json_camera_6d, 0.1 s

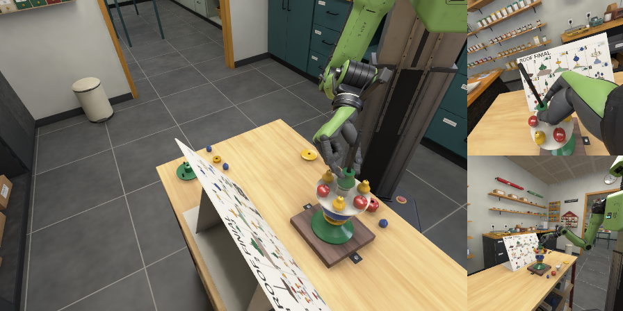R 235 32 548, 28 95 -13, -96 26 -14, 9, tips 16 29 124, 16 62 126, 6 45 62, -10 43 55. Camera 1403, -8 -74 -67
{"arm": {"position": [0.235, 0.032, 0.548], "rotation": [0.100, -0.161, -0.982, -0.955, 0.260, -0.140], "gripper": 0.009, "thumb": [0.016, 0.029, 0.124], "index": [0.016, 0.062, 0.126], "middle": [0.006, 0.045, 0.062], "ring": [-0.010, 0.043, 0.055]}}

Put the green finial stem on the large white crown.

{"arm": {"position": [0.235, 0.032, 0.547], "rotation": [0.099, -0.160, -0.982, -0.955, 0.261, -0.139], "gripper": 0.010, "thumb": [0.016, 0.027, 0.124], "index": [0.016, 0.063, 0.126], "middle": [0.006, 0.045, 0.062], "ring": [-0.010, 0.043, 0.055]}}
